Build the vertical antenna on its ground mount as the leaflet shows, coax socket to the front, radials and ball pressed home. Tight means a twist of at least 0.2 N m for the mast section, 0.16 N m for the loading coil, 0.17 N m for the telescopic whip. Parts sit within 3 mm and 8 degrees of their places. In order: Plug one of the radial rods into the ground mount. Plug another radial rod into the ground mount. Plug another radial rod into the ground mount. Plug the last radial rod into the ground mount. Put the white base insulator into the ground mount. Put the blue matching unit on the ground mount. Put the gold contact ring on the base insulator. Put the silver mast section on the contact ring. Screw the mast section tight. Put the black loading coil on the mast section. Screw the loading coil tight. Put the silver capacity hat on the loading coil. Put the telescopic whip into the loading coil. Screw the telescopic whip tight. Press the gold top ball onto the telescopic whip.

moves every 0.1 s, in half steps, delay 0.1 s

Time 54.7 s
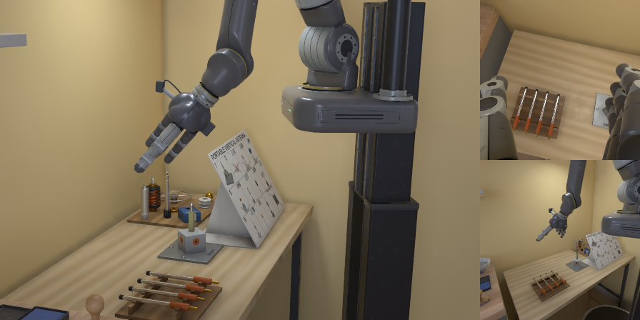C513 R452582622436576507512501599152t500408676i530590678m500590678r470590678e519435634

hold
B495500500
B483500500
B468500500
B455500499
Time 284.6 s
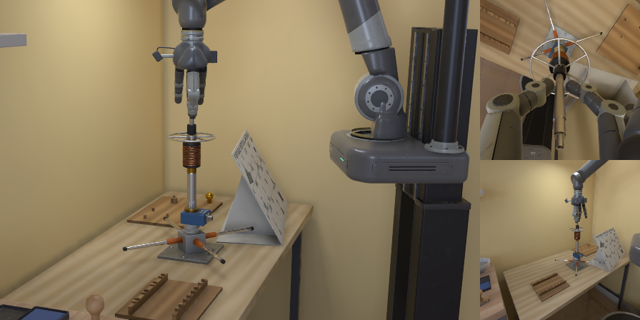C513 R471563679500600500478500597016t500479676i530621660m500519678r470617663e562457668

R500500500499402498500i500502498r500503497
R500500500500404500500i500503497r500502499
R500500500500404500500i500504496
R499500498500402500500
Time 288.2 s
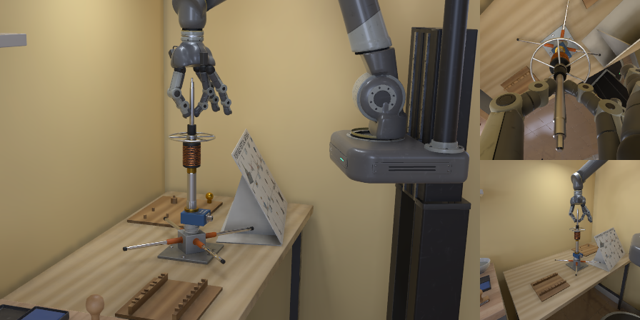C513 R471563678500600500587500550008t500484676i530595676m500514677r470594677e562457665

R504500498500596500500
R504500498500578500500
R502498499500538500500
hold
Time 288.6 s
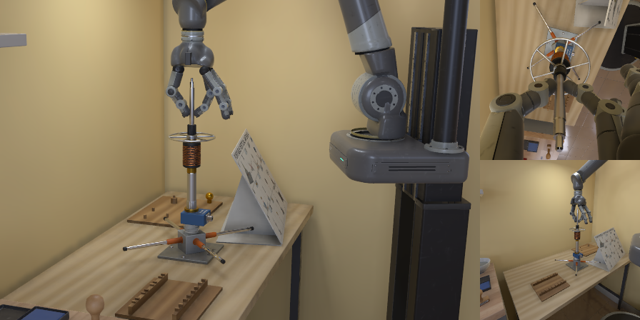C513 R471563678500600500598501480008t500483676i530595676m500514677r470594677e562457664

R504498498500500500500
hold
hold
R502500499500500500500
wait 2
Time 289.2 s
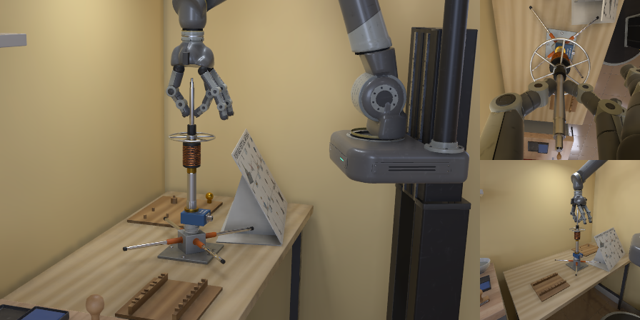C513 R471563678499600500597501478008t500483676i530595676m500514677r470594677e562457664

hold
R500500500500500500500
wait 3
R502498499t500507497i500499501m500490496
R504498498500492500500t500502499i500500501m500497499
R502498499499458498500t500499500i500500499m500501500
R502498499499422498500t500498500i500500499m500502500
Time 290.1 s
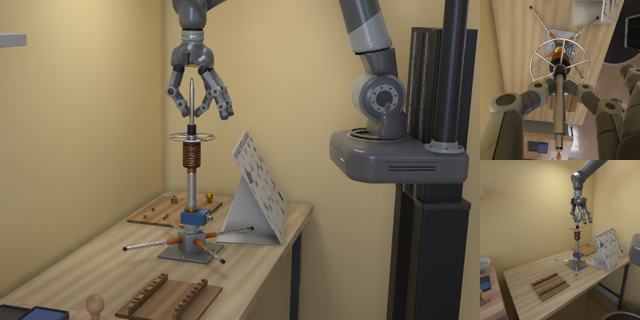C513 R471563678499600500598501480008t500483676i530595676m500514677r470594677e562457664

R502500499500406500500t500498500m500503500
R501500502500404500500i500501500
R500500500500402500500t500499500i500502499r500502499
R498500501500402500500t500499499
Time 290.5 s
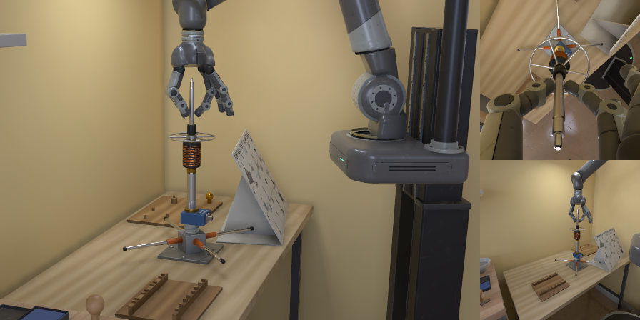C513 R471563678500600500585500553014t500480676i530596675m500517677r470594677e562457665

R500500500500402500500i500503499r500504498
R500500500500404500500i500515492m500501500r500515492
R500500500500404500500i500517491r500520489
R498500501500402500500i500520487r500519488
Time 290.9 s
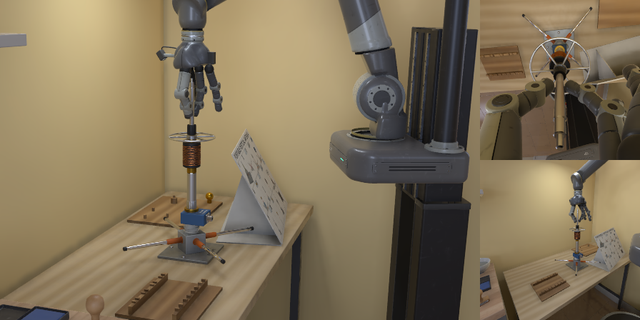C513 R471563678500600500534500594015t500479675i530600673m500518677r470599674e562457666

R498498501500402500500i500515489r500514490
R500498500500404500500i500510492r500506495
R500500500499404498500i500506495r500509492
R500500500499402498500i500504497m500501501r500505495
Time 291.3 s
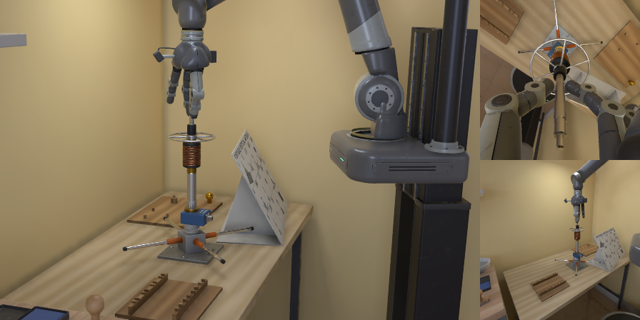C513 R471563678500600500451500587016t500479675i530622659m500518678r470619662e562457668

R498500501500402500500r500504496
R500500500500404500500
R501500497500404500500t500500501
R499500498500404500500
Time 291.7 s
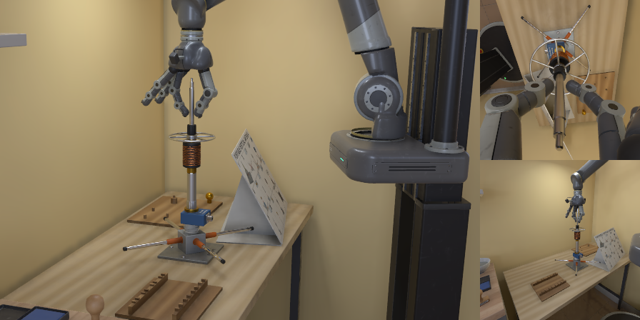C513 R471563678500600500408500538017t500479675i530625657m500519678r470624657e562457668

R500500500500402500500
R501500502500402500500
R500500500500404500500
R500500500502404499500
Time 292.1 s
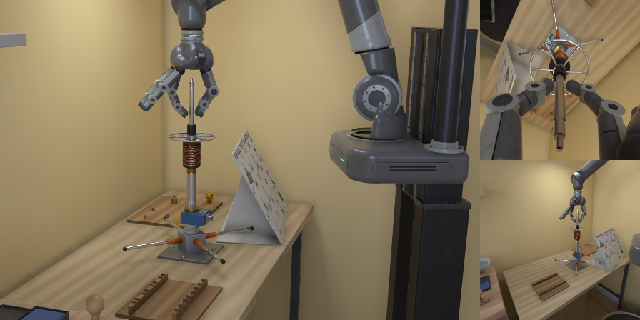C513 R471563678500600500411500455017t500479676i530625657m500519678r470624657e562457670

R502500499502404499500t500503500m500496500
R502500499500404500500t500506500m500494500
R500500500500406500500m500494500
R500500500500462500500t500501500m500494500
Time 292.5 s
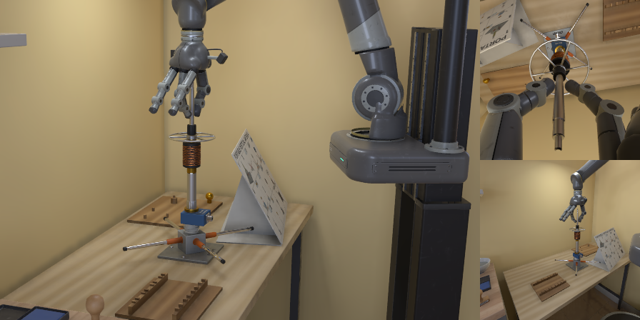C513 R471563678500600500465500406011t500481676i530625657m500516679r470624657e563457671

R499500498499544498500t500503499m500497499
R499500498499588498500t500506497i500497503m500491496r500497502
R498500501500598500500t500511496i500493506m500487494r500494505
R498500501501598502500t500512495m500485493r500492506
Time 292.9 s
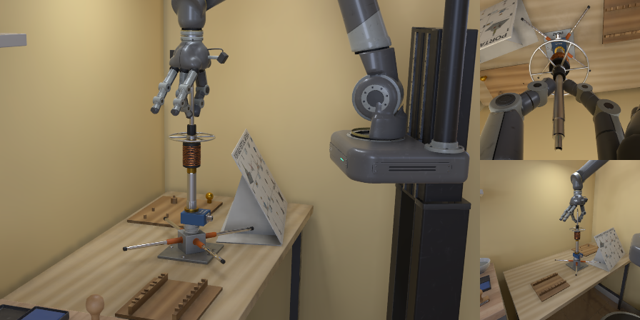C513 R471563678501600500436500423008t500482676i530624658m500514678r470622658e562458670

R500500500501596502500i500492506r500492506
R500500500500596500500i500492506r500492506
R499498503500598500500i500492506r500492505
R501498502500598500500i500492505r500492505
